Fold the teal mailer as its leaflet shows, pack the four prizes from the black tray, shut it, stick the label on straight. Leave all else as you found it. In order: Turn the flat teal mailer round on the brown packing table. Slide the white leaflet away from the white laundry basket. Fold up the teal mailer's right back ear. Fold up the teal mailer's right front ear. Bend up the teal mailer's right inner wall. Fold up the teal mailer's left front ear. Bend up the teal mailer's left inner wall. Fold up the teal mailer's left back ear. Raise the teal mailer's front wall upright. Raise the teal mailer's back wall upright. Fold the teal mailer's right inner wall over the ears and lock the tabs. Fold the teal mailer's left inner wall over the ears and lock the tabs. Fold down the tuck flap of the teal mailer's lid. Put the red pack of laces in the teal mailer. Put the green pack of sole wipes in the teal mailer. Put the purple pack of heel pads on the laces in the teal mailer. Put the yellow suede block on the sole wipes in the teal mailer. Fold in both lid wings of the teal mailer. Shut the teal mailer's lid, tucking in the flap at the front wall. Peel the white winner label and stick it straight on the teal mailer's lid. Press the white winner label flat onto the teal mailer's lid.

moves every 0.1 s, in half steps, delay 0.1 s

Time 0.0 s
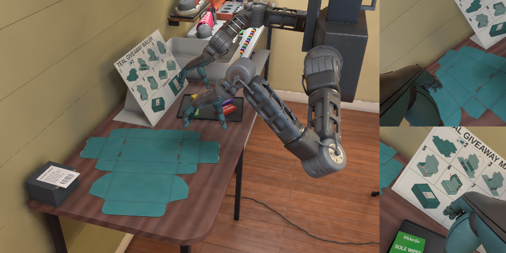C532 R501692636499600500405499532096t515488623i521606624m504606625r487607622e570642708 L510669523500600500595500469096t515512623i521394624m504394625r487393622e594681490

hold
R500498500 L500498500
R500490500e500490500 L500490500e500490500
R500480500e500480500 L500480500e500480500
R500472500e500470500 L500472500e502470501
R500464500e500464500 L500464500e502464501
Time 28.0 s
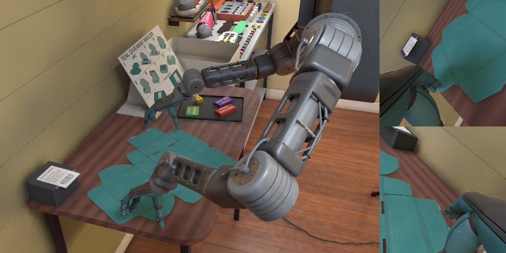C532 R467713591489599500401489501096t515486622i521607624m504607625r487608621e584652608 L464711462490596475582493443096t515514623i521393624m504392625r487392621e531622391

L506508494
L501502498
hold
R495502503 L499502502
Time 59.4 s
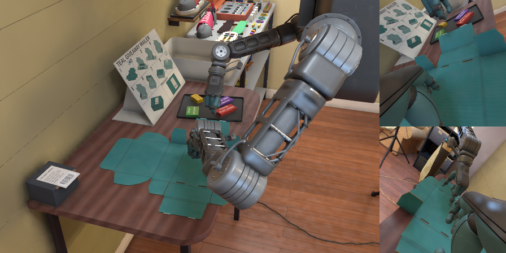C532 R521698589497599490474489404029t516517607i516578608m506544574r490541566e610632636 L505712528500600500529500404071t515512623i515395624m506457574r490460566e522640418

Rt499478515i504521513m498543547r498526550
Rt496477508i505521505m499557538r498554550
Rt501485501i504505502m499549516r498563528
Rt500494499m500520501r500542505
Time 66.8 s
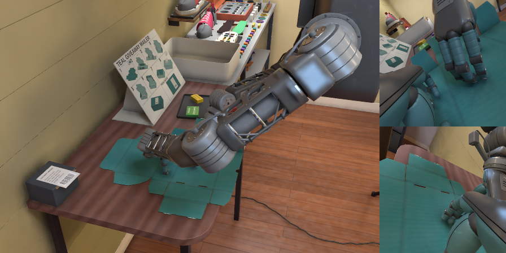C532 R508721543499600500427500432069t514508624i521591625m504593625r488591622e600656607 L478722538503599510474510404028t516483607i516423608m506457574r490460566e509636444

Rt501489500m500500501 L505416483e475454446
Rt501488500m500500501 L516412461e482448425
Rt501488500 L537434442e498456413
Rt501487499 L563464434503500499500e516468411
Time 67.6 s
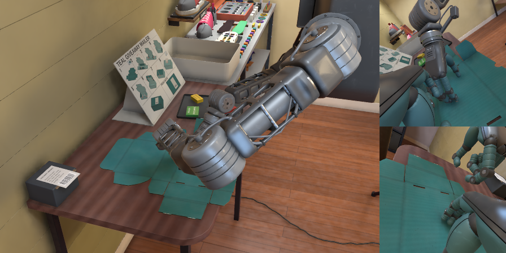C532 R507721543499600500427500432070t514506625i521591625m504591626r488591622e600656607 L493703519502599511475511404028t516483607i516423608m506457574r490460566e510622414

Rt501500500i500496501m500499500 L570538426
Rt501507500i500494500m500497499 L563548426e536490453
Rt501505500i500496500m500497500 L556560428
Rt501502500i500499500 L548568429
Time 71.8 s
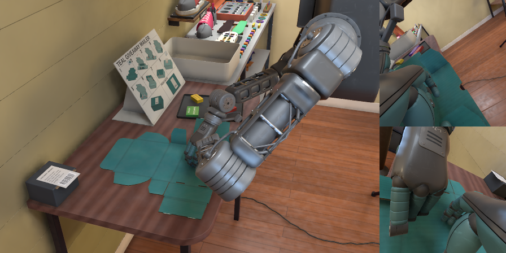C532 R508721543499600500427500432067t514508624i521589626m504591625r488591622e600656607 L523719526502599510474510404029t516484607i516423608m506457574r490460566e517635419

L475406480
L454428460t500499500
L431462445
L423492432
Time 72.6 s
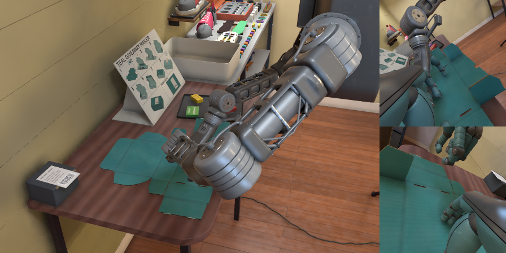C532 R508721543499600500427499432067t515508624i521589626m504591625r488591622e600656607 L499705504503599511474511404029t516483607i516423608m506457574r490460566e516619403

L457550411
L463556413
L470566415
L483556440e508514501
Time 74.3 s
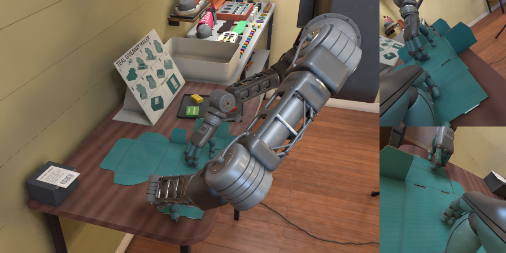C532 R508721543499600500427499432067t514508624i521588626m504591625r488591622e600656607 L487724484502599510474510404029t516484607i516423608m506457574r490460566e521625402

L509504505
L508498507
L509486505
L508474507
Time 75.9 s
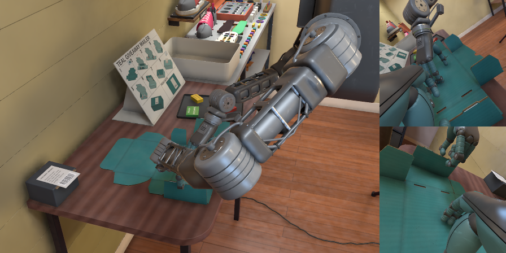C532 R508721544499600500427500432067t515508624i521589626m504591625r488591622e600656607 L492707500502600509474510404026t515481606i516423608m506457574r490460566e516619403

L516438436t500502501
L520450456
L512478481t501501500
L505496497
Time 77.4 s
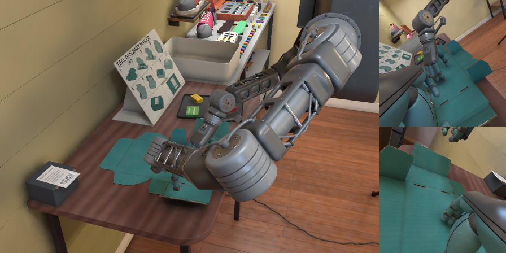C532 R508721543499600500427500432067t514508624i521589626m504591625r488591622e600656607 L487698489503599510474510404028t516483607i516423608m506457574r490460566e521611394

L415538538e456542572
L433550552e460546580
L454564559e469548585
L484582551e485550575
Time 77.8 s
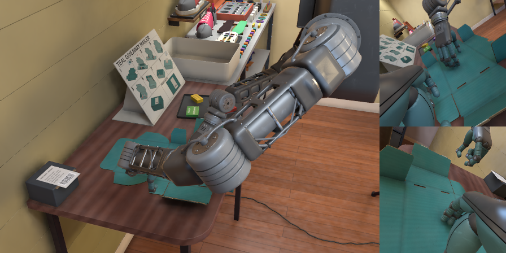C532 R508721543499600500427499432067t515508624i521588626m504591625r488591622e600656607 L470707498503599510474511404028t516483607i516423608m506457574r490460566e512620409

L509588537
L517568518
L510536507
L503520503
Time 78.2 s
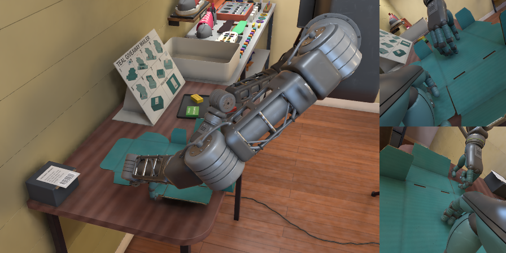C532 R508721544499600500427500432067t515508624i521589626m504591625r488591622e600656607 L470722506503599510474511404028t516483607i516423608m506457574r490460566e511630423

L507518504
L508512509
L510510514
L512508521
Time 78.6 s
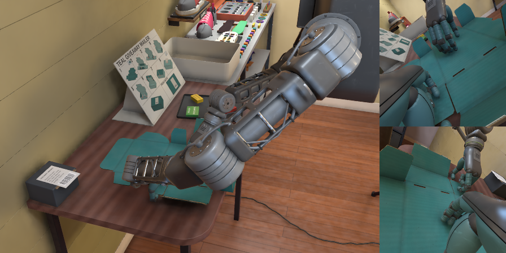C532 R507721543499600500427499432067t515507624i521588626m504590625r488591622e600656607 L469724507502599510475510404029t517483607i516423608m506457574r490460566e511632424

L515508519
L513508512
hold
L513510511t499499500
hold
L513508511
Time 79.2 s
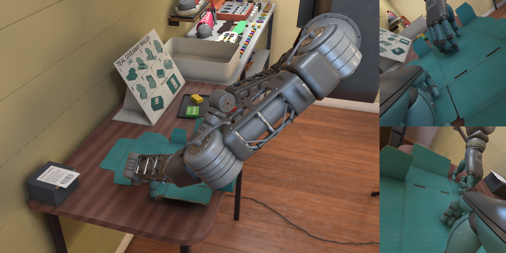C532 R507721543499600500427499432067t514507624i521588626m504590625r488591622e600656608 L470724509502600509475509404030t517485607i516423608m506457574r490460566e511632426

L512498508t499498500
L513486506t499497499
L511470512
L510458520e489476488
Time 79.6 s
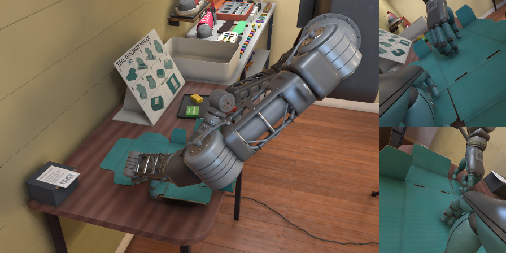C532 R508721543499600500427499432067t514508624i521588626m504590625r488591622e600656607 L470722509502600509474510404030t515485608i516423608m506457574r490460566e511631425

L514450534e485472493
L518450548t500496498e485478502
L522460564e485486514
L524474570t500496498e483494526
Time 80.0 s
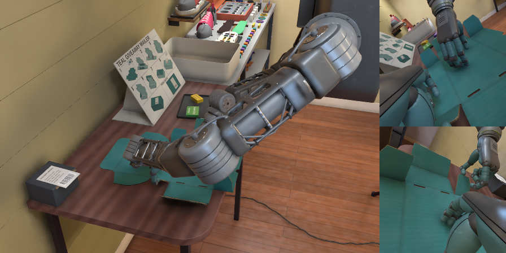C532 R507721543499600500427499432067t514507624i521588626m504590625r488591622e600656607 L471711514502600509475510404029t516484607i516423608m506457574r490460566e508626423

L528494576e487506540
L530512572t499499499e491514548
L522522564e497518549
L516536555502500501500t499501500e500524552
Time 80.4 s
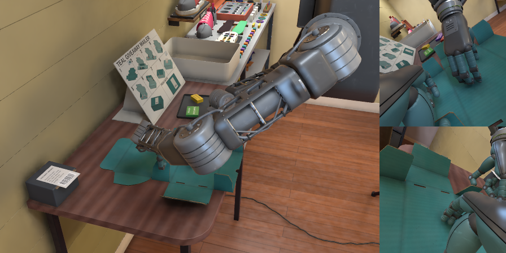C532 R508721543499600500427500432067t515508624i521589626m504591625r488591622e600656607 L476710529503600510474510404026t516480606i516423608m506457574r490460566e505626430

L516548543t499502501
L512554527
L510546514t500502501
L506532506t501502500
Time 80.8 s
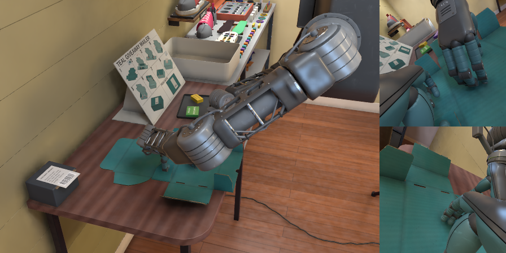C532 R508721543499600500427500432067t515508624i521589626m504591625r488591622e600656607 L478719537503599510474511404027t515482606i516423608m506457574r490460566e506632441

L504516501t501502500
L506512500
hold
L507508498
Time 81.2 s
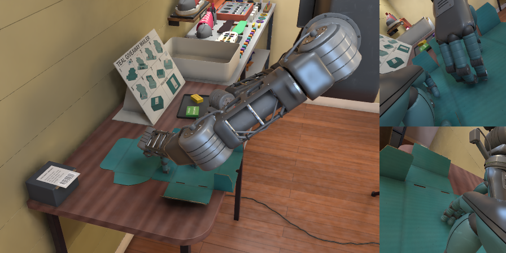C532 R508721543499600500427499432067t515508624i521588626m504591625r488591622e600656607 L478722538502599510475510404028t517483606i516423608m506457574r490460566e507634443

L507476498t499502501
L507436498t499503501e479464466
L507412490e475448452
L517414474t500499500e483450442
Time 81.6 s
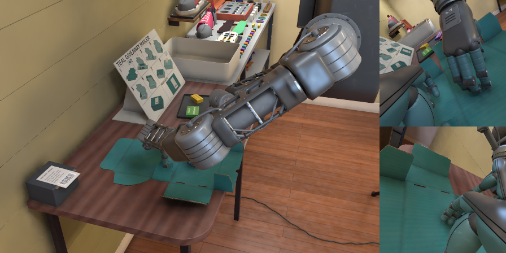C532 R508721544499600500427500432067t515508624i521589626m504591625r488591622e600656607 L479715538502599510474510404030t516484607i516423608m506457574r490460566e505630440

L526432452e498458428
L529452434e508464421
L532476420e520472418
L533490414e527478421
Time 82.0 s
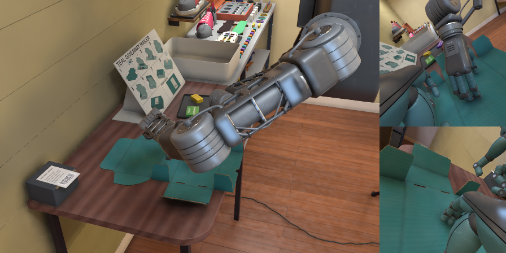C532 R508721543499600500427500432067t515508624i521589626m504591625r488591622e600656607 L483699526502599510474510404029t516484607i516423608m506457574r490460566e504620425

L534498412e535480423
L532498412e537480428
L532500412e541478431
L532500412e542474434
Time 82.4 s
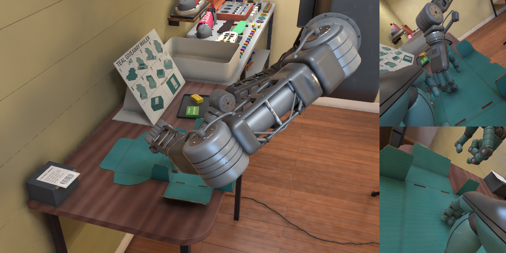C532 R508721543499600500427499432067t515508624i521589626m504591625r488591622e600656607 L489698509502599510474510404029t516484607i516423608m506457574r490460566e510615408

L531494415
L525490426
L516494457
L509500486
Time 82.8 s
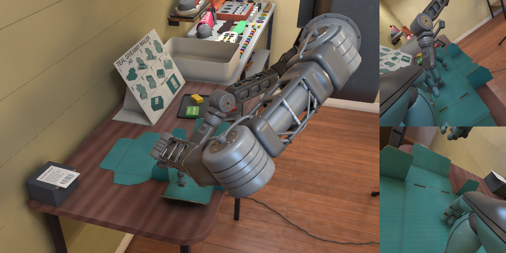C532 R508721543499600500427499432067t514508624i521589626m504591625r488591622e600656607 L494696490502599510475511404029t516484607i516423608m506457574r490460566e519609394

hold
hold
hold
Lt501502503i500497505m500500504r500500501
Lt502509512i500488514m499497521r500502514
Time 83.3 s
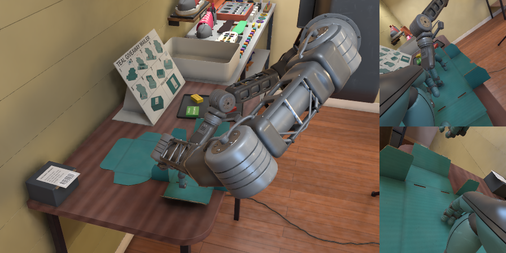C532 R508721543499600500427499432067t515508624i521589626m504591625r488591622e600656607 L495696490502599510474511404029t516484607i516423608m506457574r490460566e520609393

Lt501518516i502478516m498475542r499488541
Lt497524512i504477510m498451544r498456553
Lt499518504i505487502m499443527r498439539
Lt499510500i503495500m500466509r499451514
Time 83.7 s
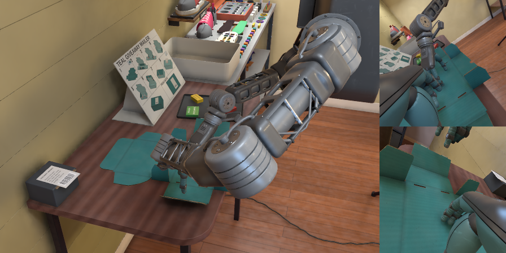C532 R508721543499600500427499432067t515508624i521589626m504591625r488591622e600656607 L495696490502599510474511404081t515506624i519397624m504423622r488435617e520609393

Lt500504499m500481500r500473500
L504502499r500488498
Lt499496501i500503501m500502500r500499499
L516502503501500504500t500484501i500515501m500512500r500510499
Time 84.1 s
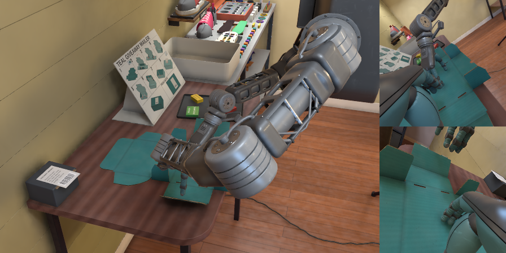C532 R508721543499600500427499432067t515508624i521589626m504591625r488591622e600656607 L495696490502599510474511404096t515512623i521394624m504395625r488396622e520609393

L531502510501500511500m500512500r500512500
L541502515500498515500t500488500i500511500m500512500r500512500
L543502518501498517500t500489500i500511500m500512500r500512500
L545502518501500517500t500487500i500512500m500512500r500512500
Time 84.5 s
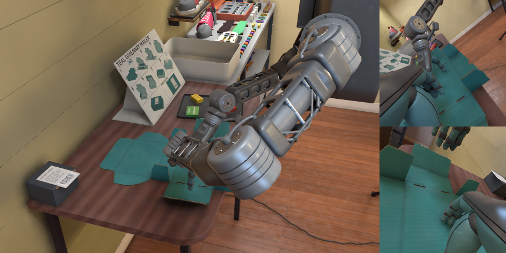C532 R508721543499600500427500432067t515508624i521589626m504591625r488591622e600656607 L500697492494599510474508404070t515495624i521410625m504410625r488410622e522608391

L545502518502500515500t500487500i500511500m500512500r500512500
L545502518502500515500t500490500i500511500m500512500r500512500
L543502516502500515500t500491500i500512500m500512500r500512500
L543502516502500515500t500492500i500506500m500505500r500505500
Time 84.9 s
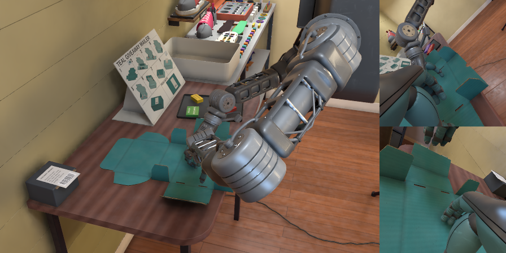C532 R508721543499600500427499432067t515508624i521589626m504591625r488591622e600656607 L508697496481598511474506404040t515481625i521426626m504426625r488425622e523609390

L543502516501500517500t500497500i500505500m500505500r500505500
L545502518501500517500t500497500
L543504518499498516500t500497499i500504499
L541504517499498516500t500499500i500501500
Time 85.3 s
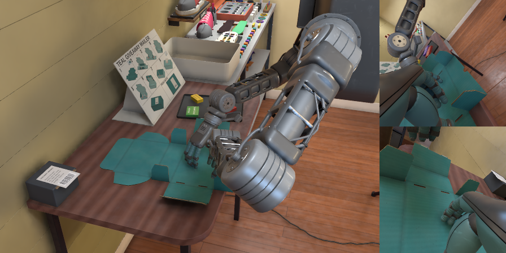C532 R508721543499600500427500432067t515508624i521589626m504591625r488591622e600656607 L516697499471595512474504404028t515475625i521432626m504432625r488431622e528614389

L541502515501500517500t500499500
L543502516501500517500e520528504
L541504515502500515500
L527512513501500511500
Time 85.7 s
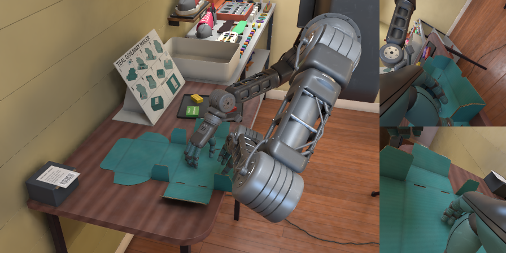C532 R508721543499600500427500432067t515508624i521589626m504591625r488591622e600656607 L524698502459591512474501403026t515473624i521433626m504433625r488432622e532621390

L510526507
L497534503
L496536501
L496536499
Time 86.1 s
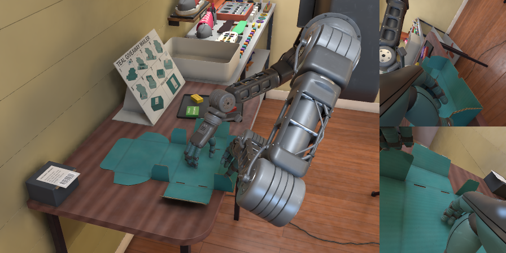C532 R508721543499600500427500432067t515508624i521589626m504591625r488591622e600656607 L526703504455588512474500403025t515473624i521433626m504433625r488432622e535626392

L497534501t500498500i500504500m500503500r500502500
L497524501500500500500t500495500i500506500m500505500r500505500
L502512501i500506500m500505500
L504504499501500503500t500495500i500506500m500505500r500505500
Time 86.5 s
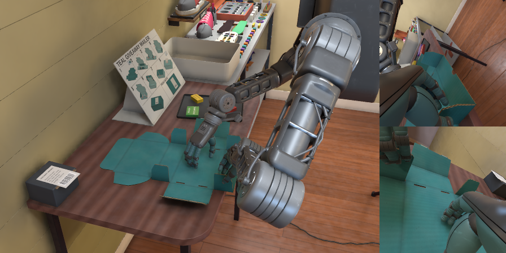C532 R508721543499600500427500432067t515508624i521589626m504591625r488591622e600656607 L524709505455588512474500403019t515470624i521437626m504436625r488435622e535629394

Lt500496500i500506500m500505500r500505500
Lt500496500i500507500m500505500r500505500
Lt500496500i500507500m500505500r500505500
Lt500495500i500506499m500505500r500505500
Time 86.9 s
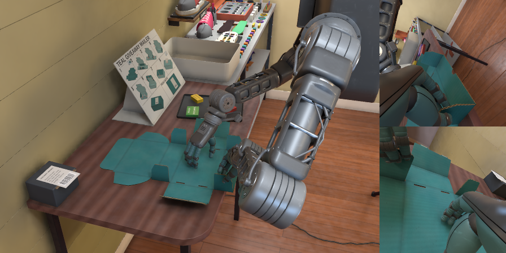C532 R508721543499600500427500432067t515508624i521589626m504591625r488591622e600656607 L524709505454588513474500403007t515465624i521445626m504442626r488441622e536629393

Lt500495500m500505500r500505500
Lt500499500i500503499m500501500r500507500
Lt500492497i500507498m500501499r500508500
Lt501485494i499512496m500503498
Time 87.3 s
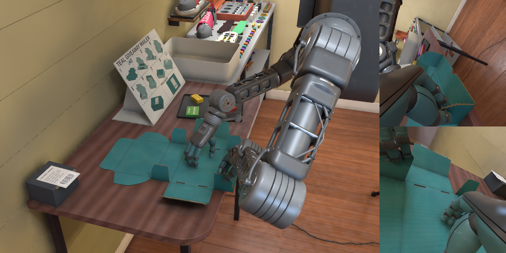C532 R508721543499600500427500432067t515508624i521589626m504591625r488591622e600656607 L524709504454588513474500403001t515463625i521448626m504447626r488448622e536629393

Lt502480491i499513494m500504497r500503498
Lt502480492i499512495r501505498
Lt502479492i499513495m500503499r501504498
hold
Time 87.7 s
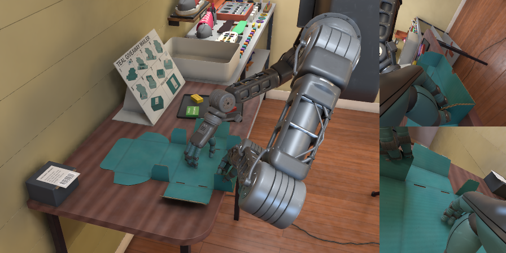C532 R508721543499600500427500432067t515508624i521589626m504591625r488591622e600656607 L524709504454588513474500403000t515462624i521449626m504449624r487450622e536629393

L504500499
hold
L504498499
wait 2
L504500499499500497500
